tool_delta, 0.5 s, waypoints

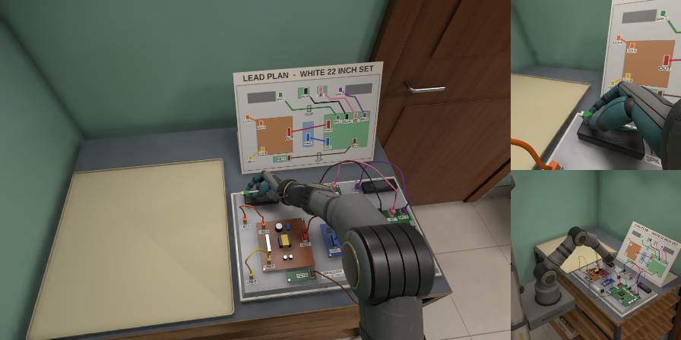R -16 703 439, -73 68 -5, -8 0 100, 3, tips 14 28 105, 13 49 106, 6 37 56. Base. Camera 1601, 0 81 59, 100 0 0

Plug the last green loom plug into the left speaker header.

R505500494500500500497t499507497i501493498m500500499 B500500500
